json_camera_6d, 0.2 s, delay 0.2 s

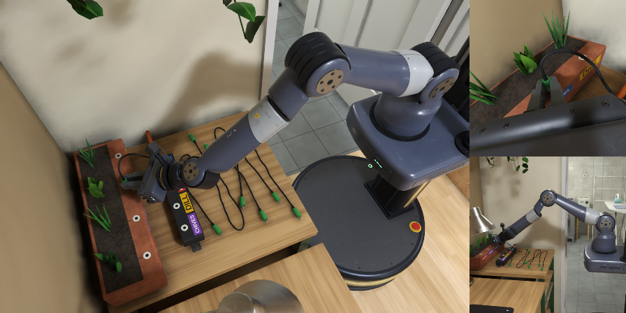R -270 64 928, -87 12 48, 19 -82 54, 12. Base. Camera 906, 0 -56 -83
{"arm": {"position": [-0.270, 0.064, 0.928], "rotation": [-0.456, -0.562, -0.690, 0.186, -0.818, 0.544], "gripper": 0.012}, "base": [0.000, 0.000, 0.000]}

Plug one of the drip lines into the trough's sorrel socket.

{"arm": {"position": [-0.269, 0.072, 0.941], "rotation": [-0.469, -0.559, -0.684, 0.184, -0.819, 0.543], "gripper": 0.000}, "base": [0.000, 0.000, 0.000]}
